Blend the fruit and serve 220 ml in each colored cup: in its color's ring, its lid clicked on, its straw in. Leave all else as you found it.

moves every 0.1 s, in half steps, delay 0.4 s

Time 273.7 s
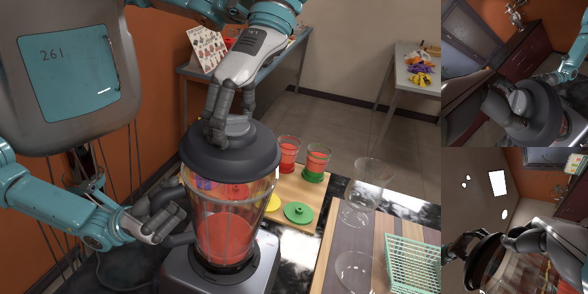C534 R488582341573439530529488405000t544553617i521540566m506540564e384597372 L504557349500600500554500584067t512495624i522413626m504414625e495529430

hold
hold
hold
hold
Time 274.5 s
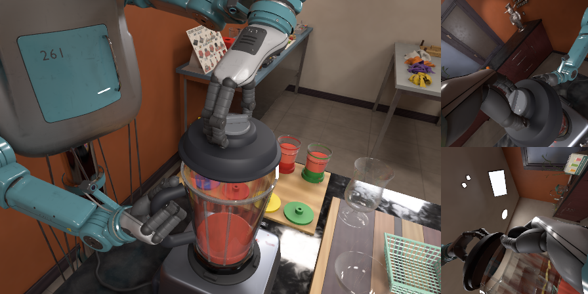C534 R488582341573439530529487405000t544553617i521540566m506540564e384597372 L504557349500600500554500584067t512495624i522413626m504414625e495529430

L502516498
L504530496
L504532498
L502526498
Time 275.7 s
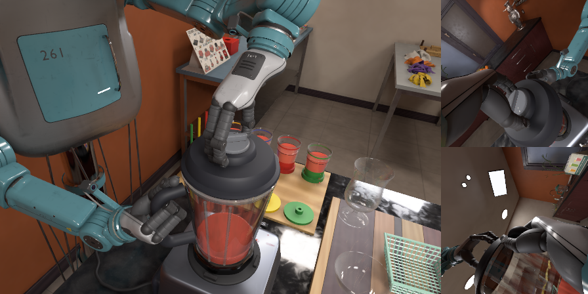C534 R488582341573439530529487405000t544553618i521540566m506540564e384597372 L505565349500600500554500584067t512495624i522413626m504414625e495533431

L504530498
hold
hold
L504518496
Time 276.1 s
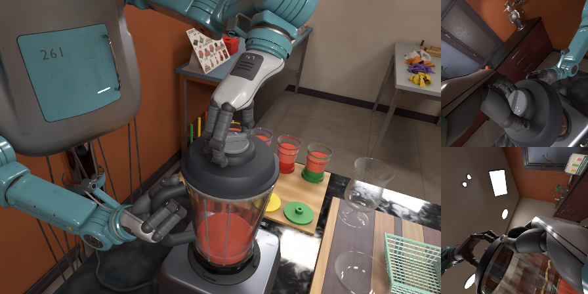C534 R488582342574440531529487405000t544553618i521540566m506540564e384597372 L504565349501600499554500584067t512496624i522414625m504414625e495534431

L504506496
L502500496
L502496496
L502494498
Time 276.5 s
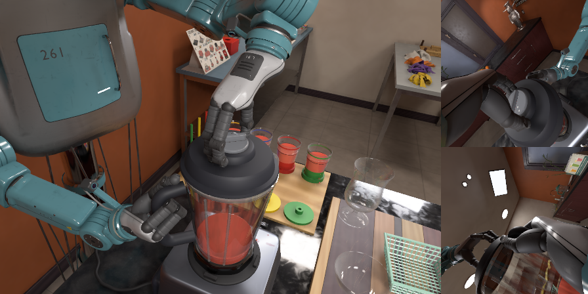C534 R488582342574440531529487405000t544553618i521540566m506540564e384597372 L504565349501600499554500584067t514496624i522414625m504415625e495534431

L500492498
L500492500
L502494500
Lt500482499i499511500
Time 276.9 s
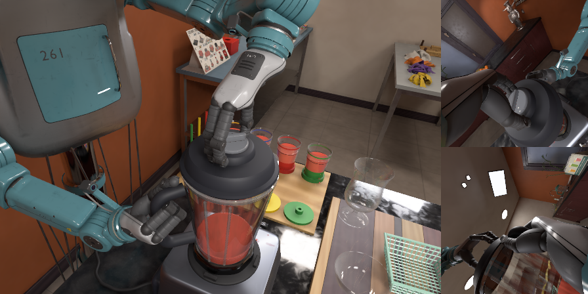C534 R488582341573439530528488405000t544553618i521540567m506540564e384597372 L505564348500600501554499584067t515495625i521413626m504414625e495533430

hold
L500500498
hold
L500498498
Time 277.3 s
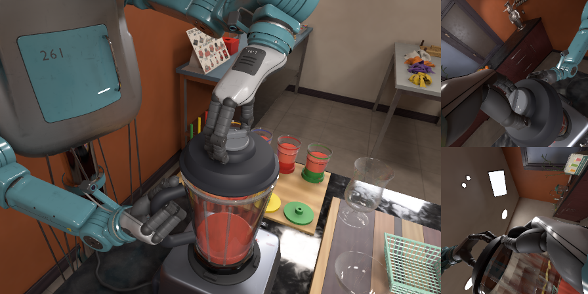C534 R488582341573439530529488405000t544553618i521540566m506540564e384597372 L505563348500600500554500584067t515495625i521413626m504414625e495532430

L500478498
L500458500
L500464500
hold
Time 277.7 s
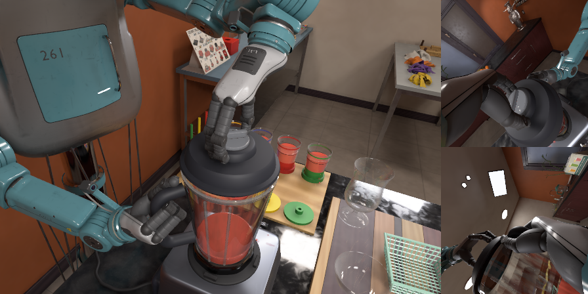C534 R488582341573439530529487405000t544553618i521540566m506540564e384597372 L505563348500600500554500584067t514494625i521413626m504414625e495532430

hold
hold
hold
hold
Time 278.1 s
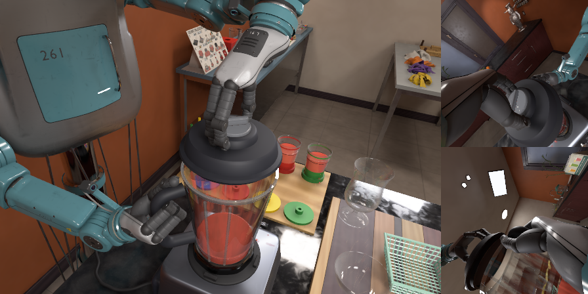C534 R488582341573439530529487405000t544553618i521540567m506540564e384597372 L505557348500600500554500584067t514494625i521413626m504414625e495528429

hold
hold
hold
hold
